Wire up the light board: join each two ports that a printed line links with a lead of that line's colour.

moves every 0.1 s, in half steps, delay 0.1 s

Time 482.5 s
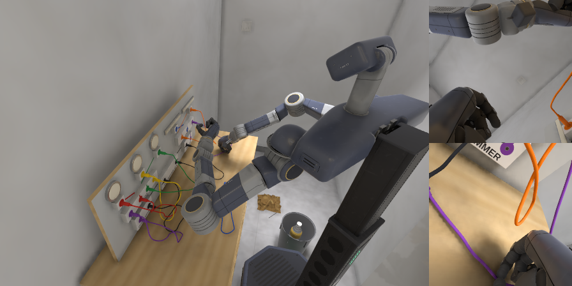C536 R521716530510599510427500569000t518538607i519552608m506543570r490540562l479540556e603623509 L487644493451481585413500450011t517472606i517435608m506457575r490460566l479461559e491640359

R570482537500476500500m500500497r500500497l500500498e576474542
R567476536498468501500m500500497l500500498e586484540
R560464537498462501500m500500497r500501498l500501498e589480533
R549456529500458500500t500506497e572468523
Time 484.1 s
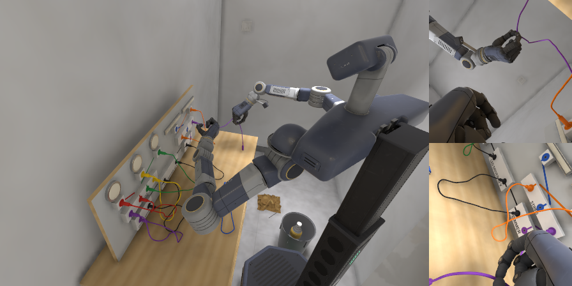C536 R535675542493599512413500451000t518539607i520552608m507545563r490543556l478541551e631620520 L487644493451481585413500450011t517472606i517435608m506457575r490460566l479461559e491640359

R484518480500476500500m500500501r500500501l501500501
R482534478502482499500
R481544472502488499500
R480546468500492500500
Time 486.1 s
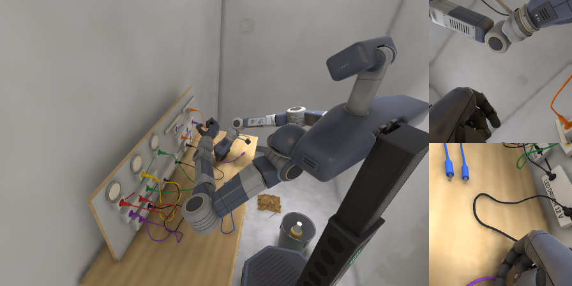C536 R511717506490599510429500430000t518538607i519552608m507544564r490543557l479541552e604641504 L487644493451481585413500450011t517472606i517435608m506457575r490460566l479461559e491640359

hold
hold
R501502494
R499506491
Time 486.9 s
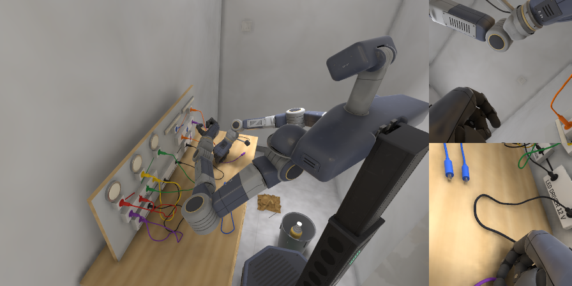C536 R510718505490599510429500430000t518538607i519552608m507544564r490543557l479541552e603642503 L487644493451481585413500450011t517472606i517435608m506457575r490460566l479461559e491640359

R504496499t500504497i500497498m500500501r500500501l500500501
Rt500497499i500505499m500499505r500498503l501499503
R504496499500498500500t499490499i498514500m500499504r500499503l500499503
Rt500487501i498516500m500500507r500498506l500498506
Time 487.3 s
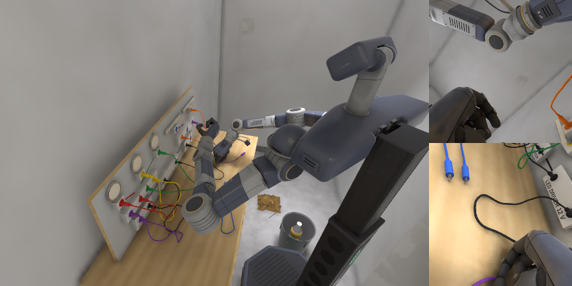C536 R511718505490599510429500430000t518537606i519554607m507544567r490541559l479541554e603642503 L487644493451481585413500450011t517472606i517435608m506457575r490460566l479461559e491640359

R503496498
R503494498t500495500m500500505r500499505
R503492501r500500502
R503490501t500501499i500499500
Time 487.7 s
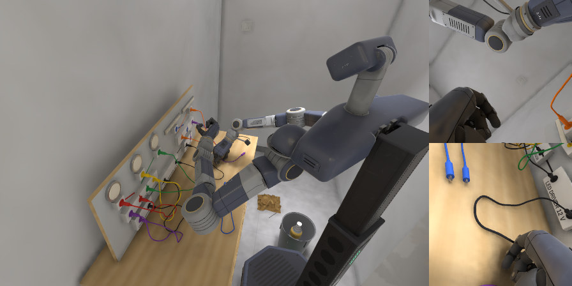C536 R511717505490599510429500429015t517525607i517568608m507543574r490540566l479539559e603641503 L487644493451481585413500450011t517472606i517435608m506457575r490460566l479461559e491640359

R503486498t500504499i500497499
R505480497t500503500i500497500
R507470500500504500500t500502499i500498499
R511460505500508500500t500500501i500499500
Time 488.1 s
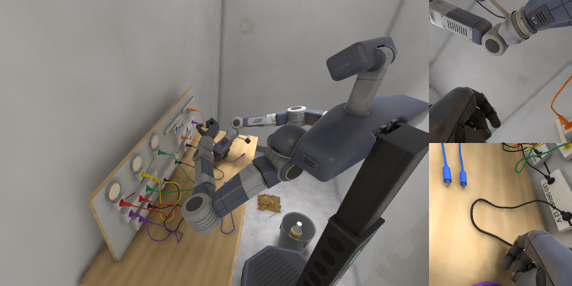C536 R511713505490599510429500430011t517528606i517566607m507543574r490540566l479539559e605639506 L487644493451481585413500450011t517472606i517435608m506457575r490460566l479461559e491640359

R518452509500516500500t500501499i500497499m500500499e533470530
R529450514500526500500t500499500i500501500m499500500e548462537
R541452520500538500500i500501501e560454541
R549456525500546500500t500499501m500500501e568448538
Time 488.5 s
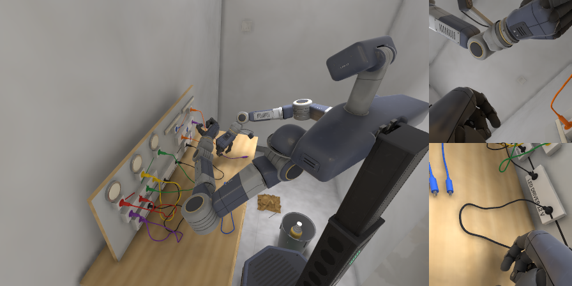C536 R515704507492599512419500441010t517529606i518565607m506543574r490540566l479539559e612634511 L487643493451481585413500450011t517472606i517435608m506457575r490460566l479461559e491640359

R549464522498544501500e558444530
R543470516498538501500
R531480513500528500500
R520488508499518498500
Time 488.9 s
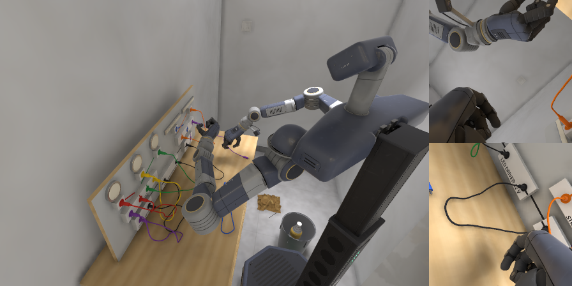C536 R525696512495599514405500470012t517528607i518566608m506543574r490540566l479539559e625619519 L487644493451481585413500450011t517472606i517435608m506457575r490460566l479461559e491640359

R509494503499510498500
R504496499
hold
hold
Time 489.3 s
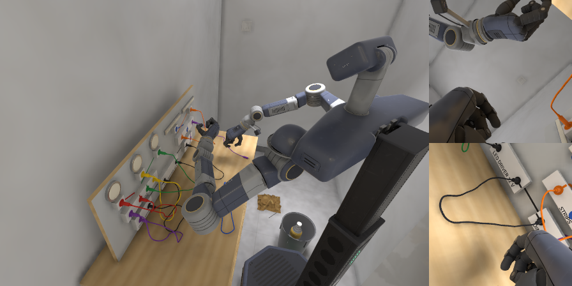C536 R527695513497599513403500474012t517528607i518566608m506543574r490540566l479539559e626617519 L487644493451481585413500450011t517472606i517435608m506457575r490460566l479461559e491640359

R504498499500504500500 L497504499500496500500
R504498499500512500500 L488512501500490500500
R509498499500522500500 L476522504500484500500
R512498496500530500500 L466530507500476500500
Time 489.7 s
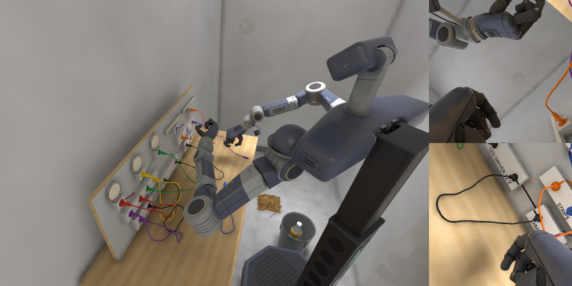C536 R527695513498599514401500483012t517528607i518566608m506543574r490540566l479539559e625614519 L484646493445481582417500444011t517472606i517435608m506457575r490460566l479461559e493646359

R516498499500538500500e488464496 L458538510500470500500
R518498497500544500500e496480498 L454540510500468500500
R519496499500550500500 L455540509498470501500
R520496498498554501500 L460536509498472501500
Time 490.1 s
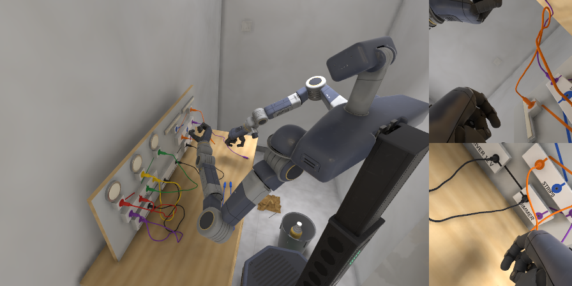C536 R531695513503599514401501515012t517528607i518566608m506543574r490540566l479539559e624609519 L473655495428481567432500427011t517472607i517435608m506457575r490460566l479461559e505665365

R519496499499558503500 L470526506500478500500
R520496501501558502500 L481518504500486500500
R522496500500556500500e479512495 L491508501500492500500
R520498498500556500500e474510494
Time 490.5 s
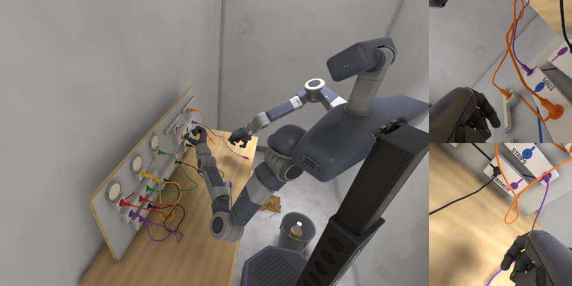C536 R535694513507599511416500554012t517528607i518566608m506543574r490540566l479539559e622612518 L467660496421481558441500419011t517472607i517435608m506457575r490460566l479461559e513673370

R520498498500556500500e470512492
R522496500500556500500e466510490
R520496501500556500500e468512488
R520496501500556500500e464512486
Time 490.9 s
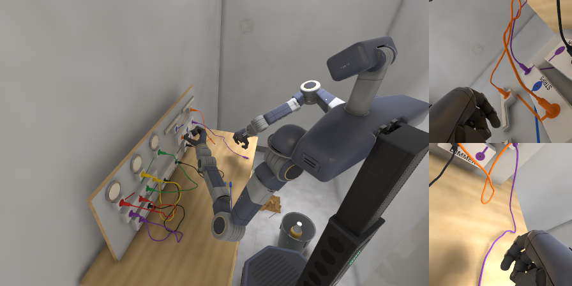C536 R539694513510599508442500581012t517528607i518566608m506543574r490540566l479539559e618613517 L467660496421481558441500419011t517472607i517435608m506457575r490460566l479461559e513673370

R522498500499556498500e469514487
R522498500499556498500e468518486
R522498500502556499500e471514486
R523498498502556499500e467508484
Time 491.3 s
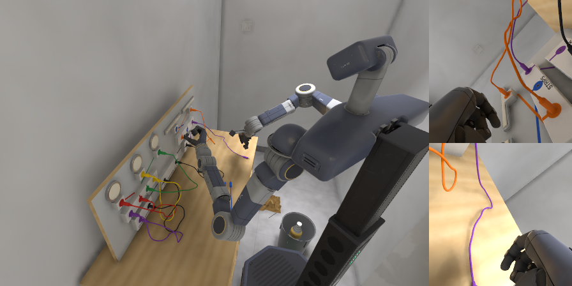C536 R544694513513599502486500599012t517528607i518566608m506543574r490540566l479539559e610617513 L467660496421481558441500419011t517472607i517435608m506457575r490460566l479461559e513673370

R522496500500556500500e474500487
R522496500500556500500
R522500500500552500500
R520508501500548500500
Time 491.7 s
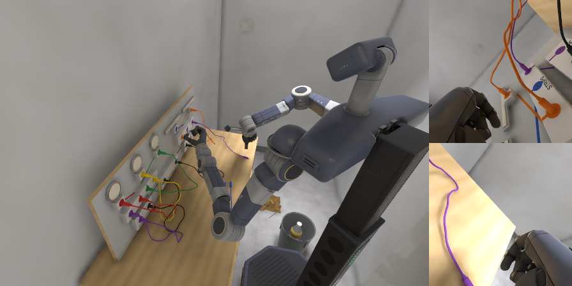C536 R547693513513599497523500597012t517528607i518566608m506543574r490540566l479539559e606618511 L467660496421481558441500419011t517472607i517435608m506457575r490460566l479461559e513674370

R517520500500540500500
R514530500499530498500e488522489
R510534500499518498500
R504534499500510500500
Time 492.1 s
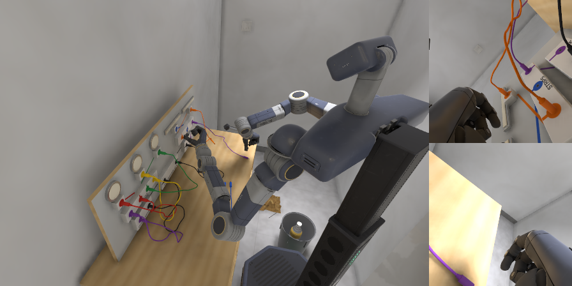C536 R550699513512599493549500587012t517528607i518566608m506543574r490540566l479539559e603624509 L467660496421481558441500419011t517472607i517435608m506457575r490460566l479461559e513673370

R504528499
R503518501
R502510499
hold
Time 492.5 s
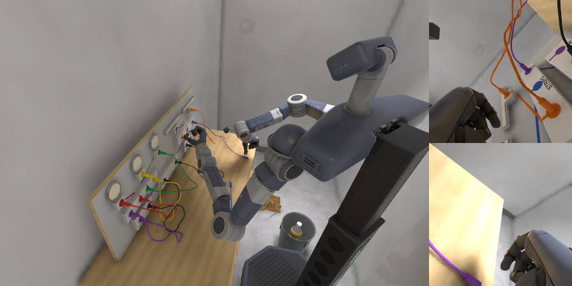C536 R551704513512599493551500586012t517528607i518566608m506543574r490540566l479539559e602627508 L467660496421481558441500419011t517472607i517435608m506457575r490460566l479461559e513673370

hold
R503506501
R504516499
R504528499
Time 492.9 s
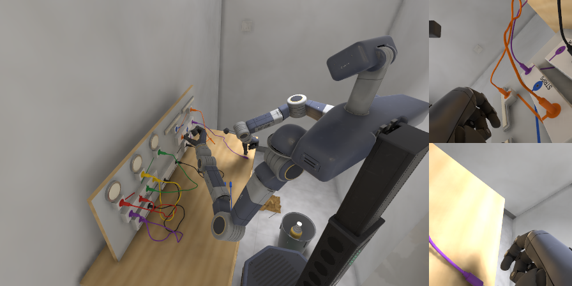C536 R550705513512599493551500586012t517528607i518566608m506543574r490540566l479539559e602628508 L467660496421481558441500419011t517472607i517435608m506457575r490460566l479461559e513673370

R504536499
R503540498e493518490
R503540498e493514490
R503534501501500502500
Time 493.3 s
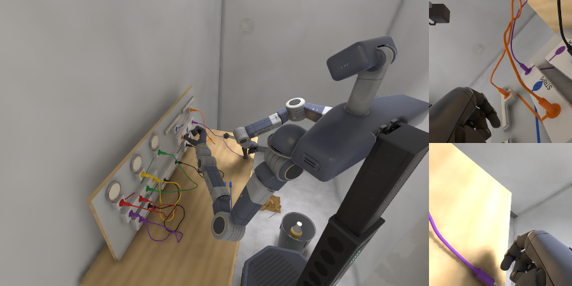C536 R551714513512599493551500586012t517528607i518566608m506543574r490540566l479539559e601632506 L467660496421481558441500419011t517472607i517435608m506457575r490460566l479461559e513673370

R503526501t500504500i500496500
R502518499t500505500i500495500
R502510499i500495500
Ri500495500
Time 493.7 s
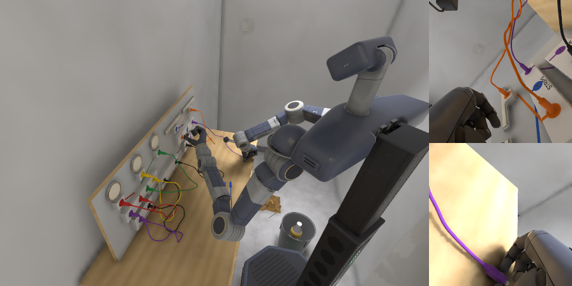C536 R551719513512599493551500586006t517532607i518562608m506543574r490540566l479539559e600634505 L467660496421481558441500419011t517472607i517435608m506457575r490460566l479461559e513673370

Ri500495500
Rt500502499i500495500
Rt500503500i500495501
Rt500501499i500499500
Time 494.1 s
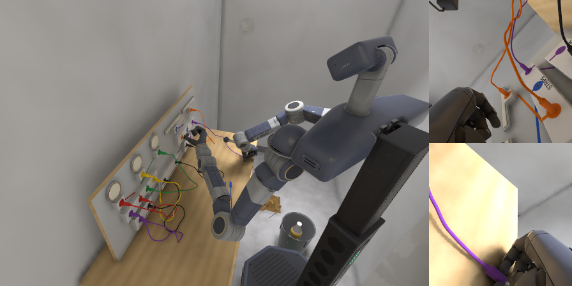C536 R551719513512599494551499586002t517534607i518558608m506543574r490540566l479539559e600635504 L467660496421481558441500419011t517472607i517435608m506457575r490460566l479461559e513673370

R502502496t501505497i501495497m500500497r500500498l500500498
R502496496t502509494i502492494r500500497l501500497
R502486496i502491495m500500497
R500474500500496500500t501510495i502490495m500500497r500500497l501501497
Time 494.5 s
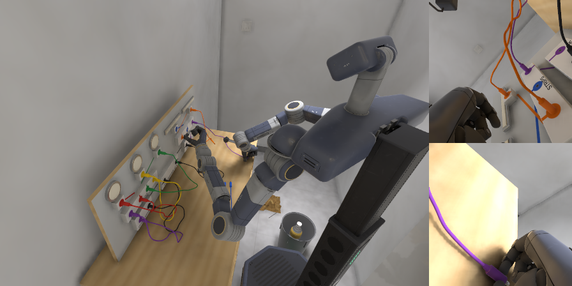C536 R551718513512599493550500586000t518535605i519557607m507543572r490540563l479539557e601634505 L467660496421481558441500419011t517472607i517435608m506457575r490460566l479461559e513673370

R497464499500492500500m500500497r500500497
R493456500500482500500m500500497l500500498
R487456499500472500500m500500497r500500497l500500498
R482458498501462502500e504462512
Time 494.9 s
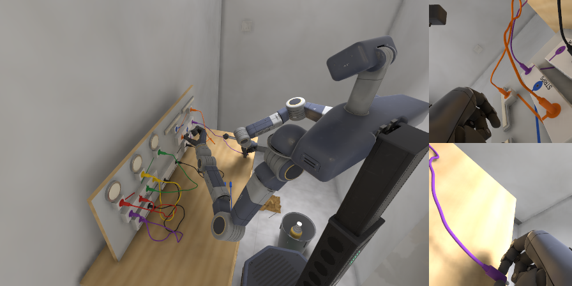C536 R549710513512599495541500591000t518535605i520557607m507543568r491540560l479540554e602631507 L467660496421481558441500419011t517472607i517435608m506457575r490460566l479461559e513673370

R476462497501454502500t501509496m500500497r500501497l500501498e509460513
R472466498499448503500e508466511
R472470498499446503500m500500497e511468512
R472470498499444503500m500501498r499501499l500501499
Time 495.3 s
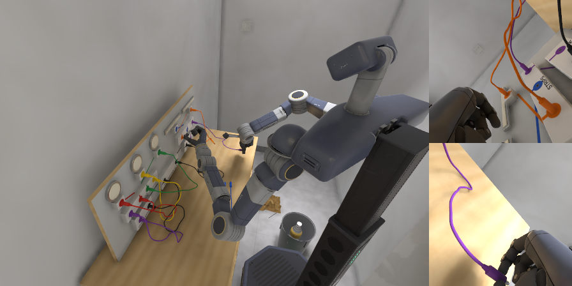C536 R542702513512599500502500600000t518535606i520557607m507544565r491541557l479541552e604621510 L467660496421481558441500419011t517472607i517435608m506457575r490460566l479461559e513673370

R470468499499444503500
R470468499499444503500
R472470498499444503500m500501499r500502499e521470512
R472470498499444503500
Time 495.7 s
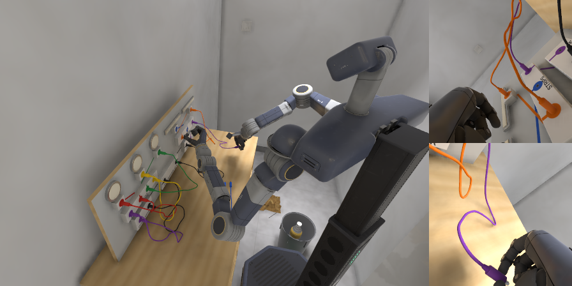C536 R535695512510599504460500592000t518535606i520557607m507545563r490542556l478541551e609615513 L467660496421481558441500419011t517472607i517435608m506457575r490460566l479461559e513673370

R470470499499444503500 L504498499
R470468499499444503500e531480513 L512498499500502500500
R473468499499444503500e530478511 L523496498500506500500
R473470499498444501500e526482509 L539492500501510502500
